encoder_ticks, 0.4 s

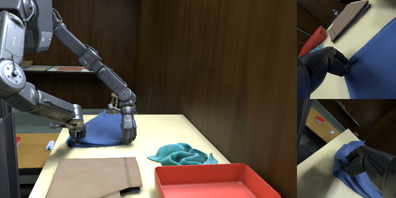R joints 3 50 -58 102 85 -34 -77, 248 -121 13, 0 18 -98, 0 98 18, 3, tips 13 36 101, 18 51 105, 3 52 104, -11 49 103, -23 50 92. L joints 49 -8 -87 35 92 -40 -63, 463 -125 14, 0 4 -100, 0 100 4, 0, tips 15 -38 101, 17 -50 105, 5 -48 105, -11 -44 103, -24 -44 92. Torso joints 863. Base. Camera 382 -1175 454, 16 96 -23, 99 -16 4
2080,2618,1392,3212,3018,1661,1167,3,13,36,101,18,51,105,3,52,104,-11,49,103,-23,50,92,2600,1962,1054,2449,3097,1595,1335,0,15,-38,101,17,-50,105,5,-48,105,-11,-44,103,-24,-44,92,863,0,0,2048

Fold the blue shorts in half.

2070,2608,1405,3192,3084,1660,1095,0,17,60,87,17,33,98,4,43,101,-11,47,103,-23,50,92,2598,1960,1054,2440,3098,1595,1330,0,18,-66,82,17,-26,94,4,-37,100,-10,-43,103,-24,-44,92,863,0,0,2048
